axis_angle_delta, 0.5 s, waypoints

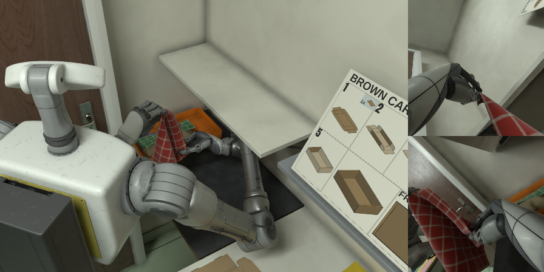R 488 -88 186, -77 63 -11, 63 78 7, 0, tips 17 40 135, 26 54 136, 6 53 136, -11 51 131. L 436 -46 367, 95 -24 -20, -14 26 -96, 0, tips 18 -49 135, 26 -63 135, 6 -55 137, -11 -58 131. Base. Camera -462 -523 1108, 72 27 -64, 34 -94 -1

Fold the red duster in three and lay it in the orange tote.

right position: 0.8 2.5 1.2; rotation: 0.07 -0.57 -0.82 20.0; thumb: 0.2 1.8 -0.6; index: -0.3 -1.1 -0.4; middle: 0.0 -0.7 -0.4; ring: 0.0 0.0 0.0
left position: 1.3 2.9 -1.3; rotation: 0.13 0.06 0.99 7.1; gripper: 0.0; thumb: 0.0 -0.7 -0.3; index: -0.1 0.5 -0.2; middle: 0.0 0.6 -0.3; ring: 0.0 0.0 0.0
